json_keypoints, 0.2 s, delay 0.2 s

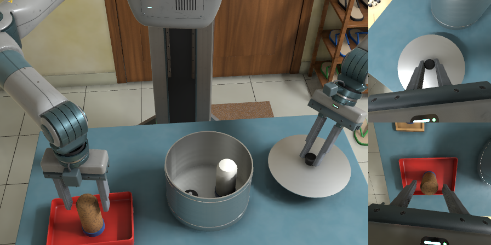R 735 -125 105, 0 0 -100, -4 100 0, 75. L 519 404 73, 38 -32 -87, -64 -77 0, 29. Base. Camera 1305 170 965, -70 -8 -71, -10 99 -2
{"right": {"points": [734.3, -125.1, 225.1, 736.7, -172.7, 105.1, 732.9, -77.5, 105.1]}, "left": {"points": [473.7, 442.2, 177.3, 503.7, 384.8, 73.4, 535.1, 422.3, 73.2]}, "base": [0.0, 0.0, 0.000]}

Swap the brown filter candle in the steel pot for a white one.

{"right": {"points": [681.0, -153.2, 285.6, 687.7, -202.0, 165.7, 673.3, -104.9, 165.5]}, "left": {"points": [473.4, 442.4, 178.0, 512.7, 395.9, 74.1, 525.6, 411.4, 74.0]}, "base": [0.0, 0.1, 0.000]}
